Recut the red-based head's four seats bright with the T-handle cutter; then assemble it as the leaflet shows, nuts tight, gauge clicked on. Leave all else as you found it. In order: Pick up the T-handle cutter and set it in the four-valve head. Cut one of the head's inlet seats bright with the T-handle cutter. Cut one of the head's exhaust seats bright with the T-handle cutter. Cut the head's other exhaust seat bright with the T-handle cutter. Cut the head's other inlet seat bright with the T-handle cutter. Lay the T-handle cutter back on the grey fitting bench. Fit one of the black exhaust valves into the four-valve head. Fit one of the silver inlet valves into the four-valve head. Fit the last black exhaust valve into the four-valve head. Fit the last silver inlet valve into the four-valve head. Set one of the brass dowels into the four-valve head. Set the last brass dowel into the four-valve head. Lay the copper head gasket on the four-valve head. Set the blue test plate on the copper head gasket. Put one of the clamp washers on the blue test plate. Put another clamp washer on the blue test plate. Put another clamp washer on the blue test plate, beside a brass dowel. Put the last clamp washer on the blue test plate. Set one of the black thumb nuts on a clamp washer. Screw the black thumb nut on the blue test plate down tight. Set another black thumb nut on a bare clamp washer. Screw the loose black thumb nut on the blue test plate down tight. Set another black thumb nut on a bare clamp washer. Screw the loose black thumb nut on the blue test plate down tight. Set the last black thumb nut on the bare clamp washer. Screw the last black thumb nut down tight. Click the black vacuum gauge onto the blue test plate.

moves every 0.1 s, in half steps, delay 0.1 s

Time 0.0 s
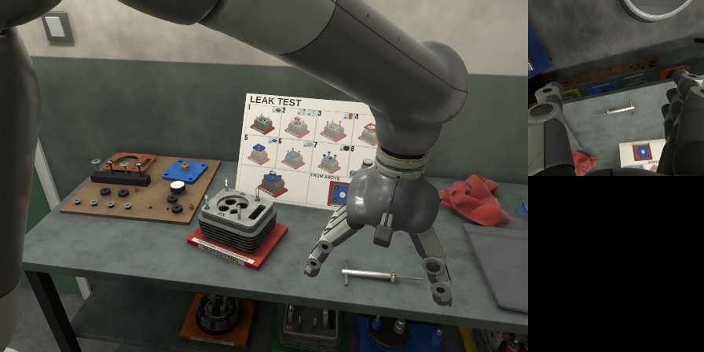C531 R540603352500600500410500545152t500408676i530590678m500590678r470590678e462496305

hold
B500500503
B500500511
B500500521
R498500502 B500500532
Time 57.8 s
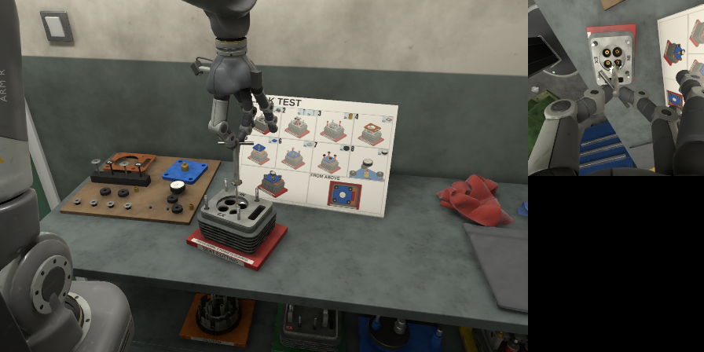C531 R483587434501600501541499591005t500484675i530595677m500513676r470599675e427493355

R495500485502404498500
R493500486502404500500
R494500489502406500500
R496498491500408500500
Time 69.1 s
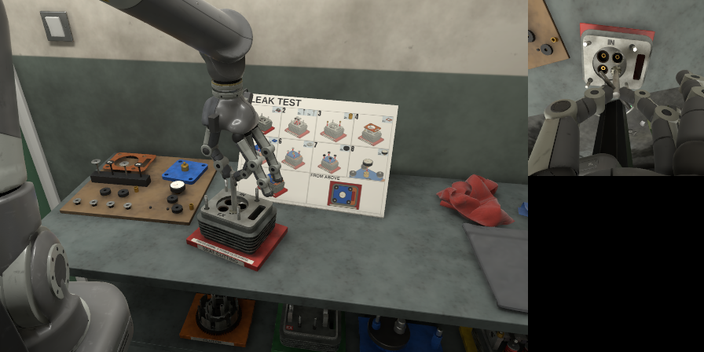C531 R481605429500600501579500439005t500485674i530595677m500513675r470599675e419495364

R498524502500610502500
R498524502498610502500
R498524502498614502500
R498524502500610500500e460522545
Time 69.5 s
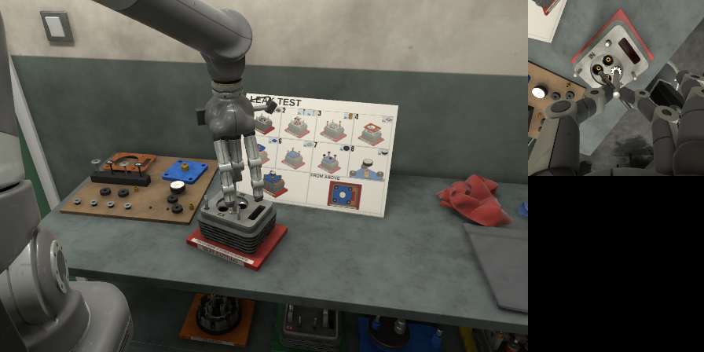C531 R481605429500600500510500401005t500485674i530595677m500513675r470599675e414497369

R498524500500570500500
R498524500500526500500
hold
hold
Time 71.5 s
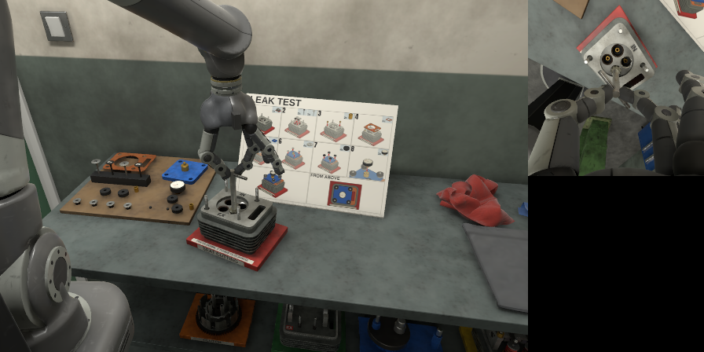C531 R481604429501600500586499551005t500484674i530595677m500513676r470599675e423494360

R498500502500402500500
R498498502500404500500
R498498502500404500500
R498500500500404502500
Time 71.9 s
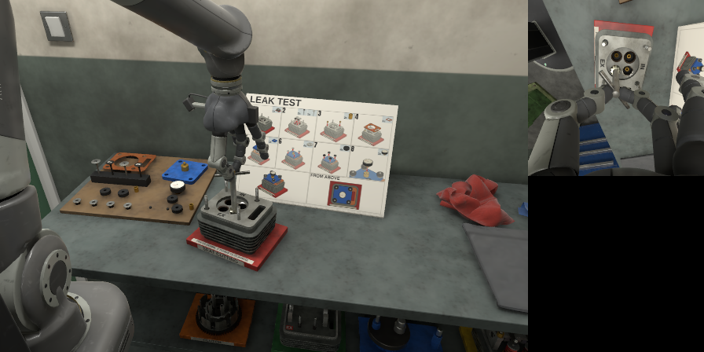C531 R481603429501600500528499596005t500484674i530595677m500513676r470599675e425493358

R496500499498404502500
R498500502498404500500
R498500500500404500500
R496500499500404500500
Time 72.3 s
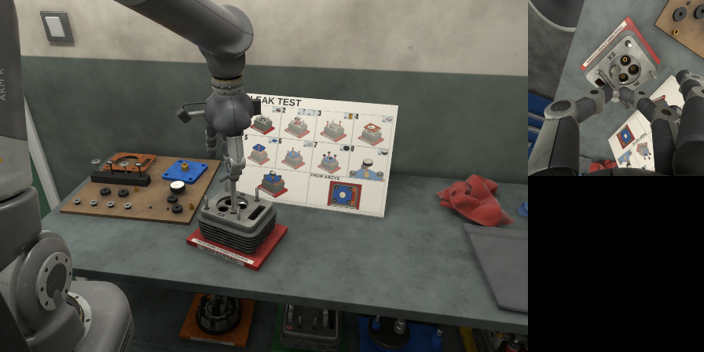C531 R481604429500600500455500590005t500484675i530595677m500513676r470599675e426493357

R498500500498404500500
R498500500498404500500
R498502500500404500500
R498508500500428500500
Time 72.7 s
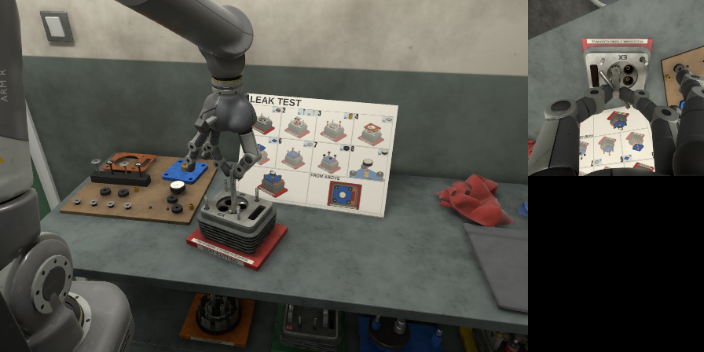C531 R481604429500600500407500536005t500484675i530595677m500513676r470599675e427493357

R500516500
R498520500498520500500
R498520500500566500500
R498524500500592502500e492504519
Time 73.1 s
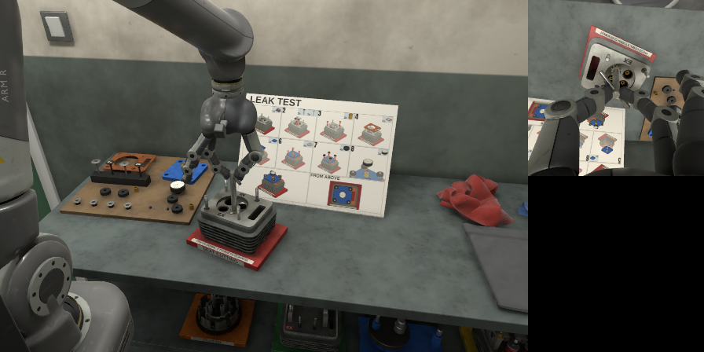C531 R481605429500600501404500527005t500484674i530595677m500513676r470599675e427493357

R498524500498600502500
R498524502498600502500
R496524499498600502500
R498524500498600502500
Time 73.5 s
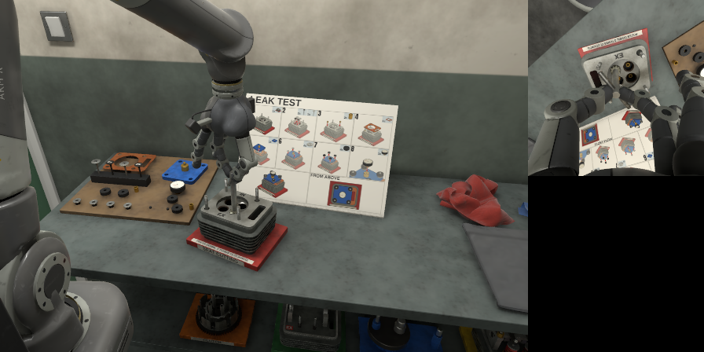C531 R481605429500600501446499584005t500485674i530595677m500513675r470599675e426493359

R498524502498602502500
R496524499498604502500
R496524501498606502500
R496524501498606502500
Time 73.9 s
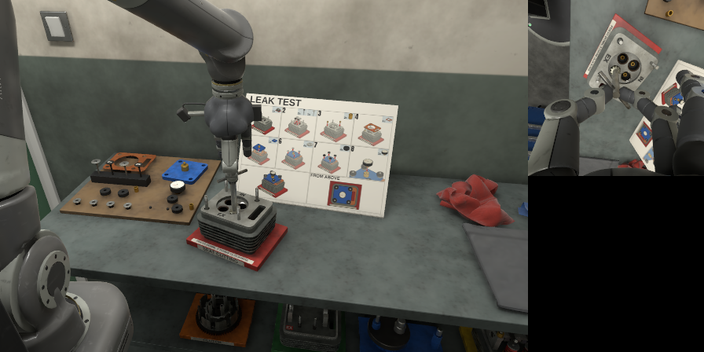C531 R481605429500600501519499598005t500485674i530595677m500513675r470599675e424494360

R496524501500604502500
R498524502500604502500
R498524502498604502500
R498524502498606502500e483508525
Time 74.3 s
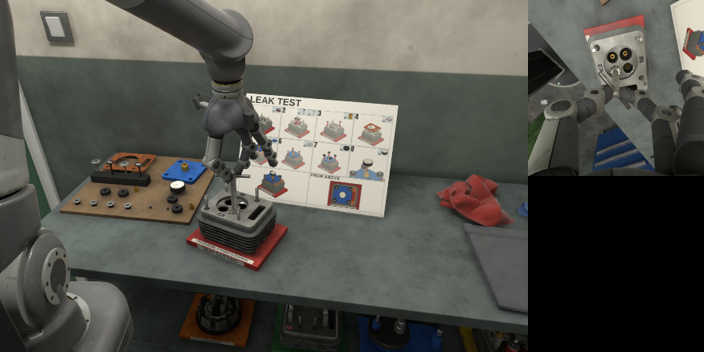C531 R481605429500600501582499558005t500485674i530595677m500513675r470599675e423494361

R498524502500606502500e480508527
R498524502500606502500
R498524502498608502500
R498524502498608502500
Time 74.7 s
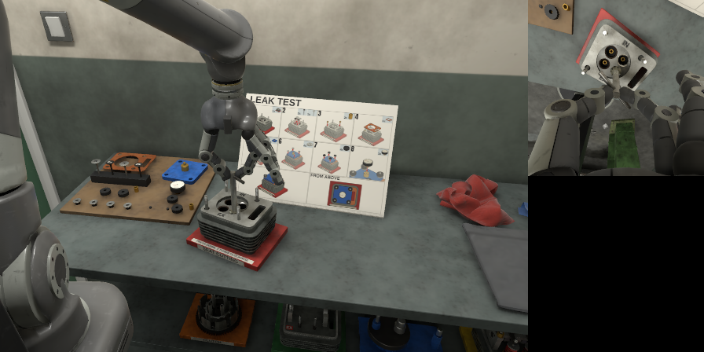C531 R481605429500600501600500493005t500485674i530595677m500513675r470599675e420494363

R498524502500610502500
R498524502500614500500
R498524502500618502500e460520543
R498524502500620502500e454526552
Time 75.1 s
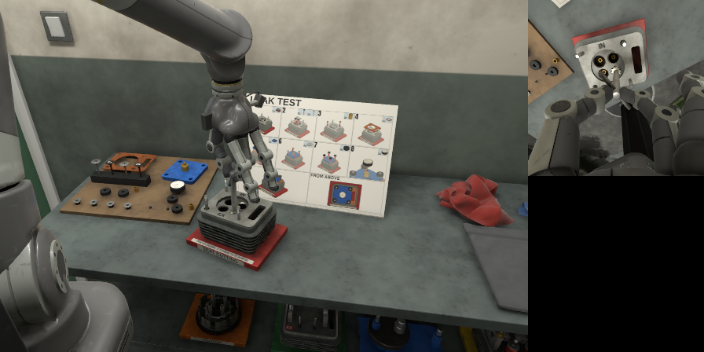C531 R481605429501600500554500416005t500485674i530595677m500513675r470599675e413497369

R498524502500620502500
R498524500500614500500
R498524502500576500500
hold
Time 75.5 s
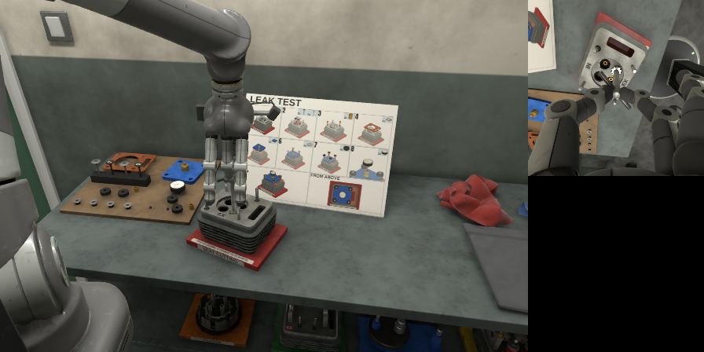C531 R481605429500600501482501402005t500485674i530595677m500513675r470599675e405501376

R498524500500508502500
hold
R498522502
R498508502
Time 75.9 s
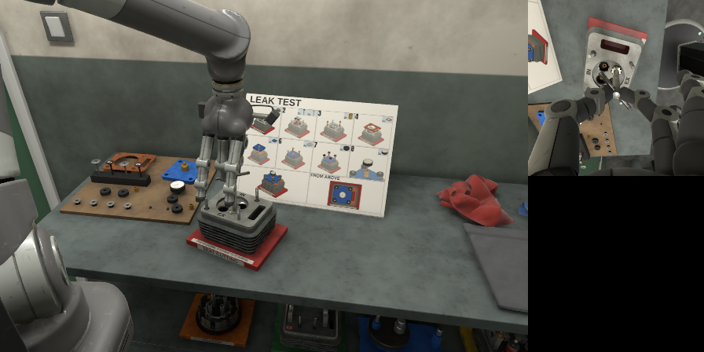C531 R481605429500600501469501405005t500485674i530595677m500513675r470599675e404502378

R498492500498496500500
R498490500500458500500
R500492500500412500500
R500494500500390500500
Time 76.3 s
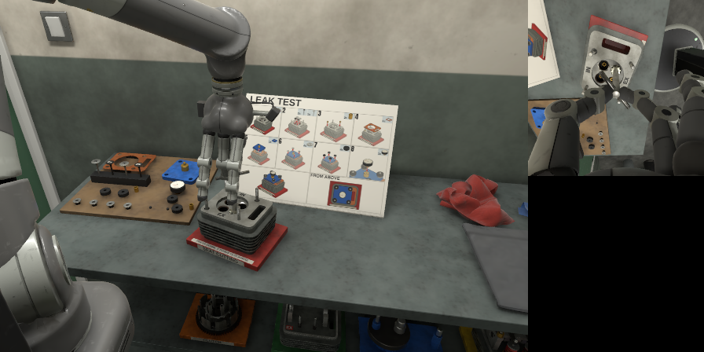C531 R481604429499600500492500400005t500484674i530595677m500513676r470599675e408499373

R500498502502386498500
R500500502502388500500
R498498500500392500500
R500498502500394500500
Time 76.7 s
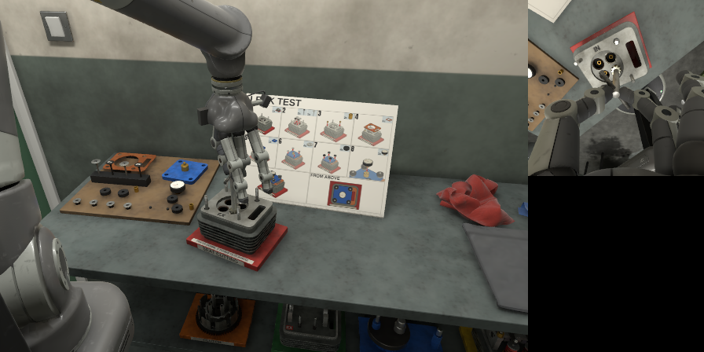C531 R481604429500600500563500422005t500484674i530595677m500513676r470599675e415496367

R498500500502394500500
R498500500502396500500
R498500502500398500500
R498500502500400500500
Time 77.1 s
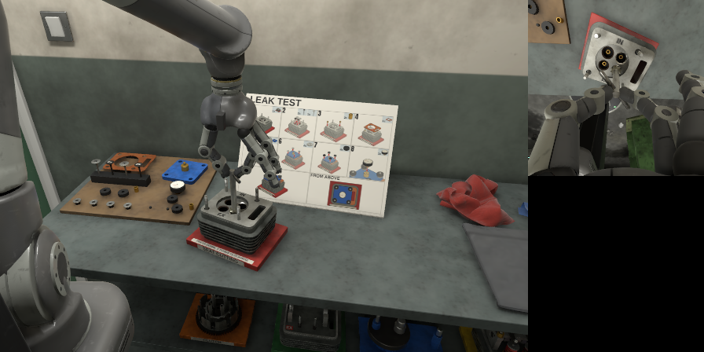C531 R481604429501600500600499492005t500485674i530595677m500513676r470599675e420494362

R498498502500400502500
R498498502500400502500
R498500500500400500500
R498500500500400500500
